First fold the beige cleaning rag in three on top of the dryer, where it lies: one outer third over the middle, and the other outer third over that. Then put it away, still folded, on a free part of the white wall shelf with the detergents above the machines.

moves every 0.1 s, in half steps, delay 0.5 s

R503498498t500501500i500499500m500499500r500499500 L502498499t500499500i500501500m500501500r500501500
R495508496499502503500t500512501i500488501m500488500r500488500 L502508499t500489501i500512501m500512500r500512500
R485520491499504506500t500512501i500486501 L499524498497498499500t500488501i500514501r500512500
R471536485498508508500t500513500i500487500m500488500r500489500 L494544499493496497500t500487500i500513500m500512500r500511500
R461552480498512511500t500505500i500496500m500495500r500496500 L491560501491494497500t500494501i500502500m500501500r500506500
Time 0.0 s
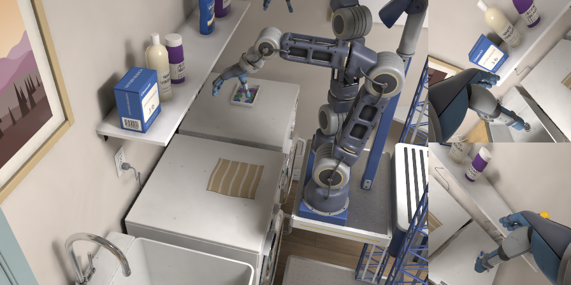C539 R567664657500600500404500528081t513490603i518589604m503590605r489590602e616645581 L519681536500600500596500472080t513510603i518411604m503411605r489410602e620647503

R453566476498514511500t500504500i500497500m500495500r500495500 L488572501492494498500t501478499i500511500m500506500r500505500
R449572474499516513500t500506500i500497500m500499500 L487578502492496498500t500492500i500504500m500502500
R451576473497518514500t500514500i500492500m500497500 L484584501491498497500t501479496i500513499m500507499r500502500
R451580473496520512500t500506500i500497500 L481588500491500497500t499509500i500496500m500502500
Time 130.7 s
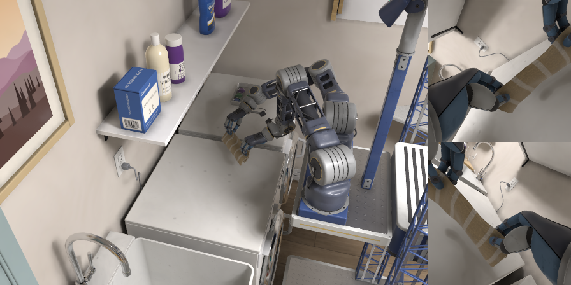C539 R523812651475591467421462453001t513534603i517548605m504547604r489545603e623741663 L537812618462593502587535534000t514464602i517452605m503452605r489456603e575704590

hold
R506482506 L503482505500502500500
R510464515500502500500 L506464513502504499500
R514446522500506500500 L509448518502506499500
R518434527500508500500e529464500 L508436523500506500500
R521424532500508500500 L512422528500508500500
R523416535500508500500 L513416530500510500500
R523410535500510500500 L513412530500510500500
R523410535500510500500 L510410529499510503500
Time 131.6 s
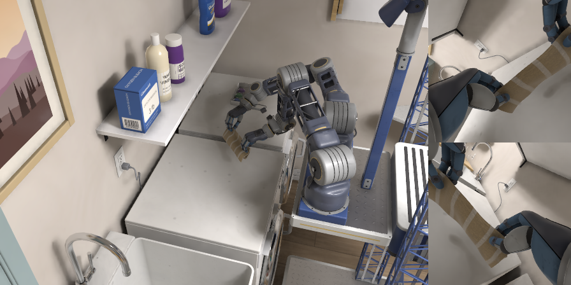C539 R525805654475591468420462455001t513534603i517548605m504547604r489545603e625736663 L538805620463593504589534531000t514464602i517452605m503452605r489456603e576699588

R524410532498510501500 L509410528499510503500
R523412531498510501500 L510412527500510500500
R523410531501510502500 L509410525500510500500
R523408531501512502500 L508408526501512502500
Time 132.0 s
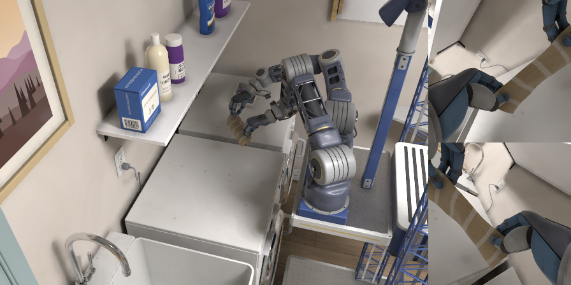C539 R530785663473591470416462461001t513534603i517548605m504547604r489545603e632725662 L541785628463593506591534524000t514464602i517452605m503452605r489456603e578687583

R523406531499512503500 L508406526501512502500
R520404530499512503500 L505404526499512503500
R518406527499514503500 L501404523499514503500
R518406527499514503500 L498406523499514503500
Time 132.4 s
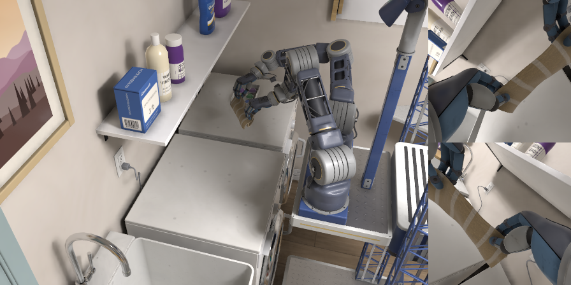C539 R534768670470591471414461467001t513534603i517548605m504547604r489545603e638713659 L542768634463593508592535518000t514464602i517452605m503452605r489456603e581676576

R512406526499514503500 L495406522501514504500
R509406525499514503500 L490406521501514504500
R504404524501514504500 L485406522501514504500
R498406523501514504500i499488496 L479408523501514504500
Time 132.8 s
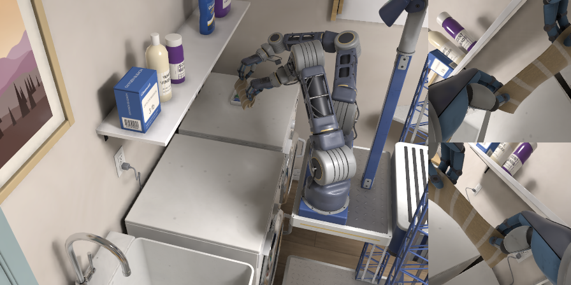C539 R539745678465590475412459477001t513535603i517548605m504547604r489545603e643702654 L543745641463592513593537507000t514464602i517452605m503452605r489456603e582668568

R488410522500514507500 L470410520502514506500
R478414522500516507500 L460414519500514507500
R468422521500516507500t502516493i500488495 L448420520501516509500
R457430519501514509500 L438430519503514508500
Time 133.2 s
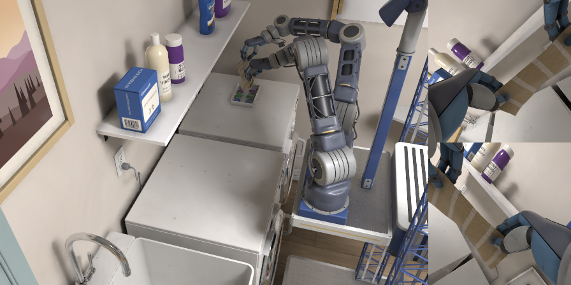C539 R540727683461589478411457486001t513535603i517548605m504547604r489545603e643692649 L541727646461591516592539499000t514464602i517452605m503452605r489456603e583663561

R445442515501512509500r500498499 L427442517503512508500
R434454512503512508500m500496498 L418454513501512509500
R425468509503510508500 L411466511502510511500
R419476508502508511500 L410478509502508511500
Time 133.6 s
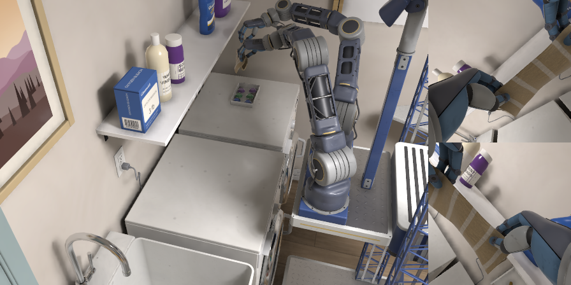C539 R534708689454587483412453496000t513535603i517548606m504547604r489545603e638685647 L531708652459589520589544488000t514464602i517452605m503452605r489456603e581660558

R418488506502508511500 L409488507501506509500
R416496503503506508500 L407494504503506508500
R415502501503504508500 L408502503504506509500
R418504499501504509500 L413506502503504508500
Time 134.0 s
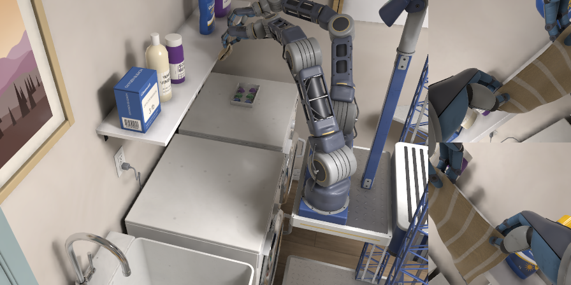C539 R519698693448585488415448503000t513535603i518548605m504548604r489544603e626683647 L513698656455586525585549481000t514464602i517452605m503452605r489456603e574663558

R430508499502504506500 L425508499502504506500
R441508498502504506500 L437508499502502506500
R454506499 L453508498503502505500
R467506498502502503500 L466506499502502503500
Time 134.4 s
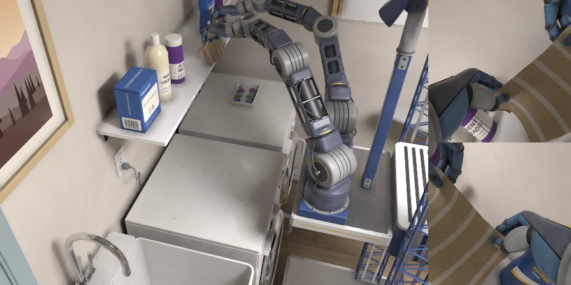C539 R500697694442581491418442505000t513535603i518548606m504548604r489544603e611686650 L492697658451583528581555478000t514464602i517451605m503452605r489456603e565669560

R483500497 L482500498
hold
R502498496
hold
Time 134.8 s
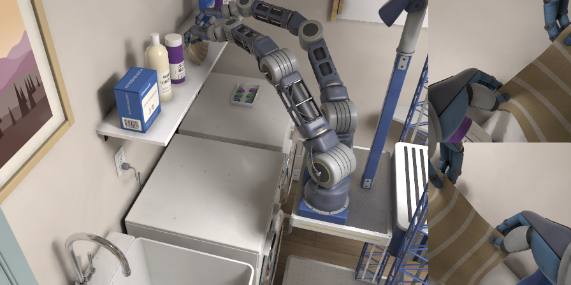C539 R486699695439579493421439507000t513535603i518548606m504548604r489544603e599691650 L477700658449580530578558477000t514464602i517451605m503452605r489456603e557675563

L502498496
hold
hold
R505496497
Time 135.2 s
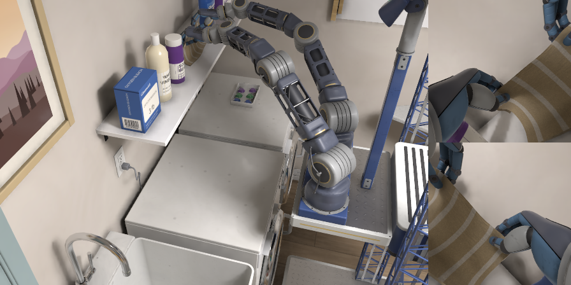C539 R483700695438578494422438507000t513535603i518548606m504548604r489544603e597692650 L475700659448580530577559477000t514464602i517451605m503452605r489456603e556677563

hold
hold
hold
hold
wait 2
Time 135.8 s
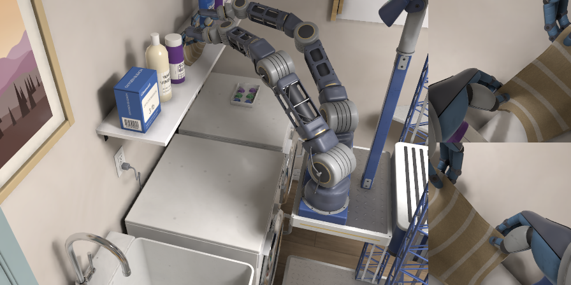C539 R484700694438578494422438507000t513535603i518548606m504548604r489544603e598692650 L475700658448580530577559477000t514464602i517451605m503452605r489456603e556677563

R517480486499502498500 L516480487501502497500
R534462475498504494500 L530460476498504494500
R549446465499506491500e546444472 L541446464497506492500
R558440457499508491500 L546444458497508492500
R564436448497506492500 L555438449497506492500
R567438442496504491500 L560438441498504489500
R565444435497502492500 L562444435499504491500
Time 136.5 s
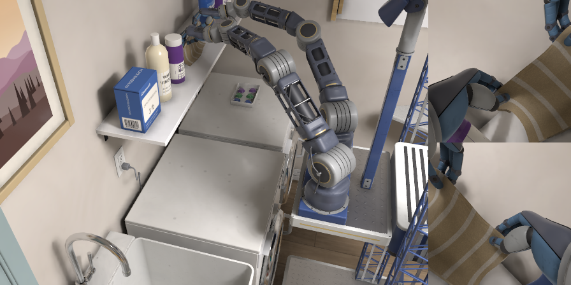C539 R487696692439579494421440509000t513535603i518548606m504548604r489544603e602687648 L478696656450581531578557476000t514464602i517451605m503452605r489456603e557673560

R565450428498500494500 L564450429498502494500
R563460425499498496500 L566460423497496495500
R558470421498494497500 L565470417498492497500
R551482418499488498500 L563484413500490500500
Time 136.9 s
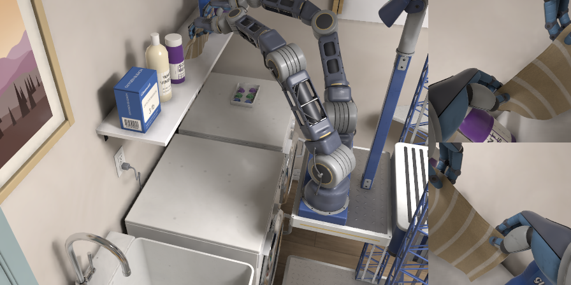C539 R502682680445584495417446514000t513535603i518548606m504548604r489544603e615672638 L491682644458585532581551471000t514464602i517451605m503452605r489456603e564661547

R543494416501484502500 L560496410500486500500
R532510414501480504500 L555510409499480503500
R524522412501476504500 L550524409501476504500
R513534415502472506500 L544538411501474504500
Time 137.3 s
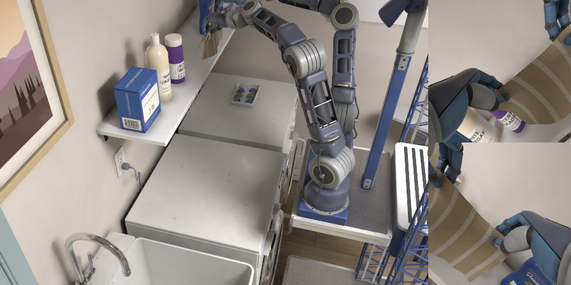C539 R515675663448585493415449512000t513535603i518548605m504548604r489544603e628661625 L505675627459587529583548473000t514464602i517451605m503452605r489456603e577650532

R505544417500470507500 L539546414501472504500
R495556420498468508500 L534556420499470506500
R487562422498468508500 L529564424499468506500
R481568424500466507500 L523570430499466506500
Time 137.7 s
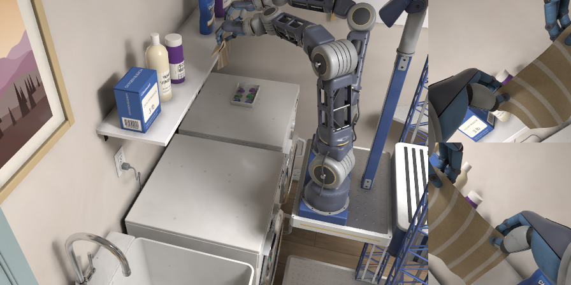C539 R521677647448584487415448501000t514535603i518548605m504548604r489544603e640661621 L515677610454585524585550484000t514464602i517451605m503452605r489456603e593645519

R477572424500466507500 L518572433499466506500
R474572428499468506500 L514574441499468506500
R474572431498470504500 L510574446498470504500
R471574435499470503500 L509574448497470502500
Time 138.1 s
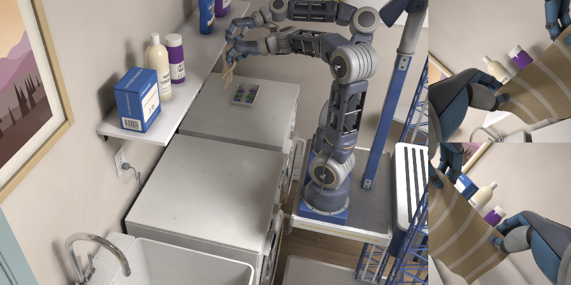C539 R519690629448581474420443482000t514535603i518548605m504548604r489544603e643670632 L522690592446583513584554503000t514464602i517451605m503452605r489456603e602644512

R470574436499470503500 L506576451498470501500
R469574434499472503500 L501576451499470503500
R470576433498472501500 L500576452498470501500
R470576433500472500500 L499578455500472500500
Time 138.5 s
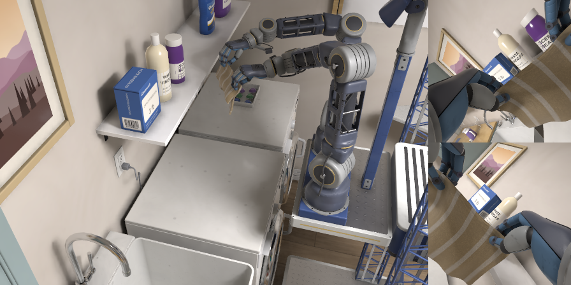C539 R514706613452579461429440463000t514535603i518548605m504548604r489544603e634683646 L524706578441581498579558523000t514464602i517451605m503452605r489456603e598644516

R470576436500474500500 L497578456500474500500
R470576436500474500500 L497578456502474499500
R470576433502474499500 L495578456502474499500
R472576432503474498500 L494578454501474497500
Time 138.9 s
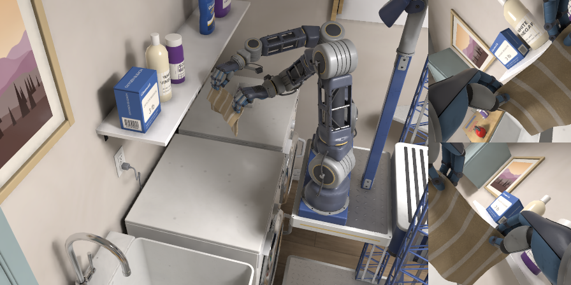C539 R507723598461578451440438449000t514535603i518548605m504548604r489544603e617697656 L525723567442580484571559539000t514464602i517451605m503451605r489456603e587646525

R472576432503476498500 L495576456502476496500
R474576431503478498500 L495576456503476498500
R475574430504478499500 L494578454505476497500
R478574431506480498500 L492576452505478497500
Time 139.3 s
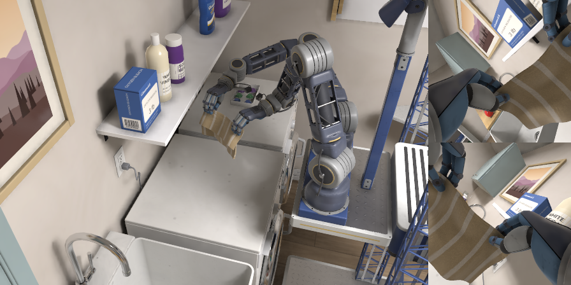C539 R500741584472578444452439438000t514535603i518548605m504547604r489544603e597710658 L523741557446580473561559553000t514464602i517452605m503451605r489456603e573652536

R481572431507482496500 L492574452505480497500
R481574428507482496500 L493574449507482496500
R481576424508480497500 L494576447508482494500
R484574422509482496500 L496574443510482493500
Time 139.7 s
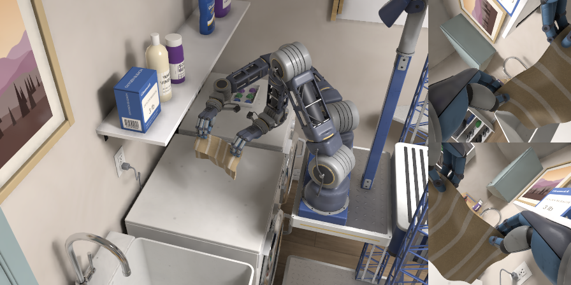C539 R494758569484580442463441428000t514535603i518548605m504547604r489544603e578720653 L522759547454582466552556565000t514464602i517452605m503451605r489456603e560662545

R488572424511486495500 L498572442511484495500
R493570423511486495500 L496572440511486495500
R493568421512486497500 L498570439511488495500
R496566421514490496500 L501566437514490496500
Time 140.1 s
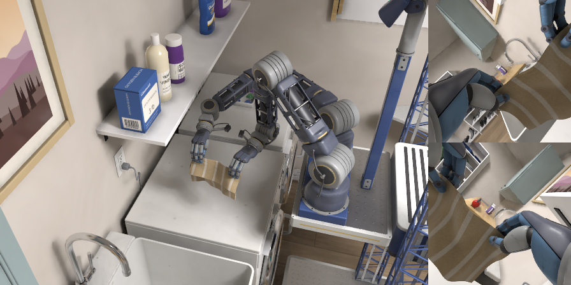C539 R489778551496584446474447420000t514535603i518548605m504547604r489544603e561729643 L520778534463586464542550576000t513464602i517452605m503451605r489456603e548672549

R497564423514492496500 L503564436514490496500
R500558428514492496500 L504558437514492496500
R504552433514494496500 L505552439514494496500
R505540442512496497500 L506542448512496497500e462532458
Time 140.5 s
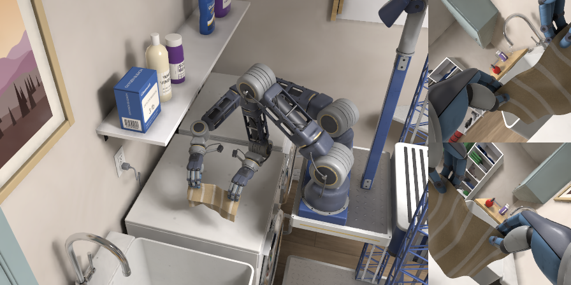C539 R487794534505588453481455413000t514535603i518548605m504547604r489544603e547734628 L519794521470590468536542584000t513464602i517452605m503451605r489456603e536683548

R505530456509498499500 L505530461509498496500
R503516476 L505514478
L503504493
hold
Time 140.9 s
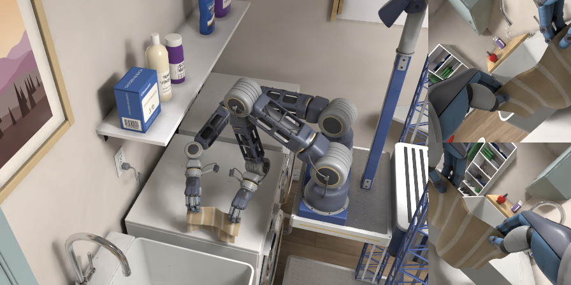C539 R487807519511592463484465408000t514535603i518548605m504547604r489544603e537737612 L520807508475594476532532589000t513464602i517452605m503451605r489456603e526693541

hold
hold
hold
R501498502502500499500
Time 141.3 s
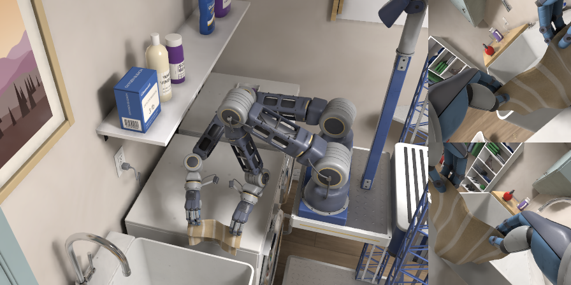C539 R487810514511593466485467407000t514535603i518548605m504547604r489544603e534738606 L521811504476595479532528591000t513464602i517452605m503451605r489456603e522696536

R501498504 L501498502
hold
hold
hold
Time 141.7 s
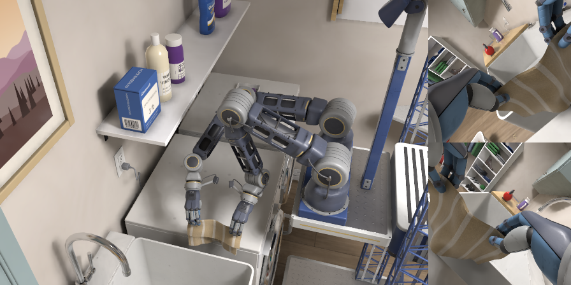C539 R487810514511593466485468407000t514535603i518548605m504547604r489544603e534738606 L521811504476595479532528591000t513464602i517452605m503451605r489456603e522696536

hold
hold
hold
hold
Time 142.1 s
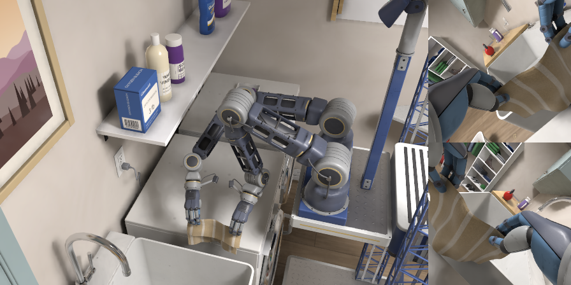C539 R487810515511593466484468406000t514535603i518548605m504547604r489544602e534738606 L520811504476595479532528590000t513464602i517452605m503451605r489456603e522696536

hold
hold
hold
R500504500 L504504499
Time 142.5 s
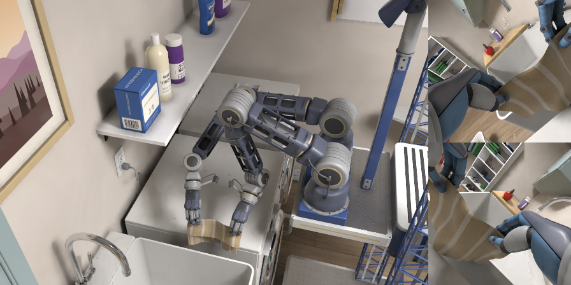C539 R487810515511593466484468406000t514535603i518548605m504547604r489544602e534738606 L520811504476595479532528590000t513464602i517452605m503451605r489456603e522696536

R497512499 L506512498
R499524503498500501500 L507524500498500501500
R500534507497500502500 L508534504497500502500
R503540515492500503500 L509540513495500503500
R507542522491500504500 L509542521492500503500
